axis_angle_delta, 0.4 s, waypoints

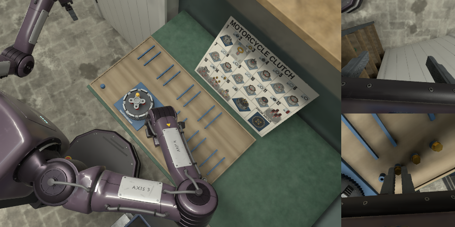R 337 -275 40, 0 0 -100, -64 -77 0, 11. L 545 369 127, 0 1 -100, 50 87 0, 110. Base. Camera 221 -412 1056, 21 15 -97, 60 -80 1

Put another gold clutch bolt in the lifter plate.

right position: 0.1 0.1 1.4; rotation: 0.03 0.07 1.00 1.0; gripper: 0.0
left position: 0.0 0.0 0.0
base: 0.0 0.0 0.0
